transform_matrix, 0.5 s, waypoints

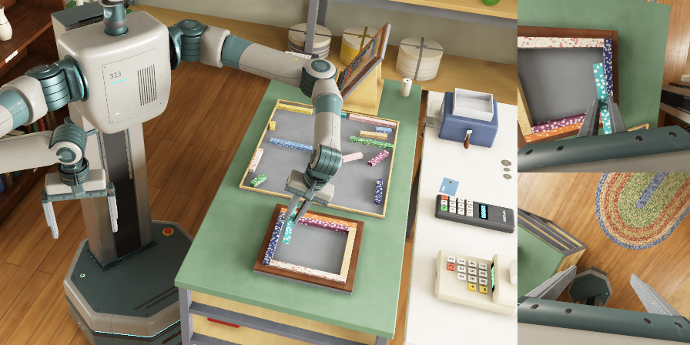R 492 -362 270, -1 0 -100, -47 -88 0, 128. L 633 207 85, -27 -13 -95, -72 -62 29, 18. Base. Camera 1532 -737 1341, -57 51 -64, 64 77 4
right matrix: 0.885 -0.466 -0.006 0.492 -0.466 -0.885 -0.002 -0.362 -0.005 0.004 -1.000 0.270; gripper: 0.128
left matrix: 0.633 -0.723 -0.275 0.633 -0.770 -0.625 -0.131 0.207 -0.077 0.294 -0.953 0.085; gripper: 0.018
base: 0.000 0.000 0.000

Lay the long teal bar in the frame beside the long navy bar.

right matrix: 0.885 -0.466 -0.006 0.491 -0.466 -0.885 -0.001 -0.362 -0.005 0.004 -1.000 0.271
left matrix: 0.584 -0.761 -0.282 0.648 -0.810 -0.570 -0.139 0.171 -0.055 0.310 -0.949 0.056; gripper: 0.000
